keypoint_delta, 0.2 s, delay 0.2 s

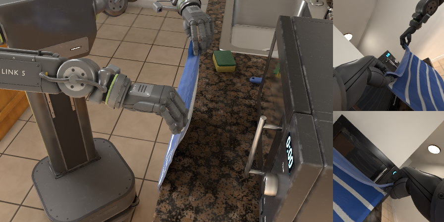R 31 421 438, 57 82 -11, 80 -58 -15, 0, tips 14 40 102, 19 49 106, 2 42 104, -10 40 102, -23 41 92. L 83 416 693, 15 83 -54, -23 56 80, 0, tips 14 -39 103, 18 -48 107, 2 -42 105, -10 -39 101, -23 -40 92. Camera 1545, 1 67 74, 100 -2 0

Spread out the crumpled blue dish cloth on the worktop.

R539498493496502499496503499t505532477i497474487m501493495r500500500l500500500 L535500494502500500502500500t501483492i498517494m501504497r500498501l500499500
